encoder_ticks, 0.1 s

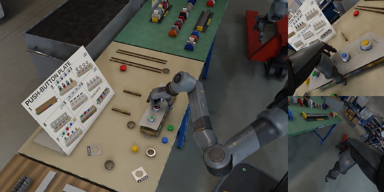R joints 75 120 -72 123 -106 77 -100, 442 -430 152, 0 0 -100, 58 -82 0, 96, tips 17 -13 122, 29 106 123, 6 107 125, -18 107 121. L joints 20 69 -24 124 37 -84 71, 559 325 62, 1 -1 -100, -91 -42 0, 69, tips 17 12 122, 29 -104 124, 6 -45 70, -13 -40 63. Torso joints 619. Base. Camera 20 1018 991, 48 -52 -71, -74 -67 0
2902,3415,1232,3443,845,2923,914,96,17,-13,122,29,106,123,6,107,125,-18,107,121,2270,2836,1777,3455,2472,1097,2852,69,17,12,122,29,-104,124,6,-45,70,-13,-40,63,619,0,0,2048

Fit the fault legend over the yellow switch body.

2902,3415,1232,3443,845,2923,913,96,17,-13,122,29,106,124,6,107,125,-18,107,121,2299,2847,1802,3464,2515,1056,2838,69,17,11,122,29,-105,124,6,-44,74,-13,-40,66,619,0,0,2048
